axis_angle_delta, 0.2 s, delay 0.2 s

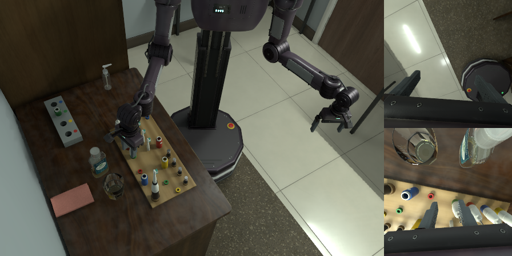R 493 -376 112, 7 -7 -100, -71 -71 0, 40. L 376 457 106, 0 0 -100, 0 -100 0, 110. Base. Camera 1217 -239 1256, -59 8 -80, 4 100 7

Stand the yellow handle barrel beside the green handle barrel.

right position: 1.8 10.3 0.2; rotation: 0.75 0.66 0.09 4.2
left position: 0.0 0.0 0.0; rotation: -0.28 -0.96 0.00 0.1
base: 0.0 0.0 0.0
